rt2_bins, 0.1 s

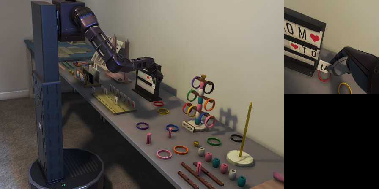R 540 -220 149, 6 36 -93, 99 -13 1, 0, tips 13 33 104, 14 45 105, 6 38 55, -8 35 49, -18 34 45. Base. Camera -499 -1739 738, 49 80 -35, 86 -51 6

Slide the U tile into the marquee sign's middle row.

0 136 129 128 128 128 128 254 128 128 128 128 128 128 128 128 128 128 128 128 128 128 128 128 128 128
